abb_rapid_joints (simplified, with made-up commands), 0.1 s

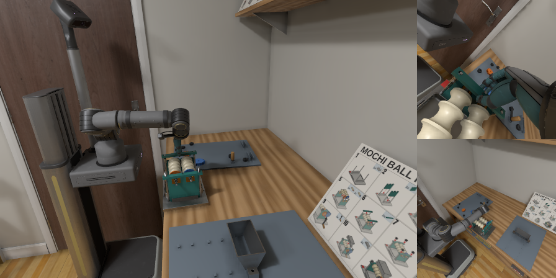R joints 89 66 86 88 154 -91 84, 386 -170 964, -1 6 -100, -4 100 6, 13, tips 14 27 104, 21 52 106, 6 52 105. Torso joints 523. Base. Camera 405 -1125 1391, 11 92 -37, 99 -13 -5
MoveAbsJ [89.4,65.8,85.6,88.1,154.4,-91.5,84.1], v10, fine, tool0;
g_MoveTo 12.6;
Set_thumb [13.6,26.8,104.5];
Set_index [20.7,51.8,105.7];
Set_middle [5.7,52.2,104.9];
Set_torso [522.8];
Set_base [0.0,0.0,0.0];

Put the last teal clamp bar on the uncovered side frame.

MoveAbsJ [89.7,68.4,87.1,88.5,151.8,-91.7,85.5], v150, fine, tool0;
g_MoveTo 0.6;
Set_thumb [16.8,46.0,97.4];
Set_index [18.3,40.2,101.7];
Set_middle [5.0,43.7,101.1];
Set_base [0.0,0.1,0.0];
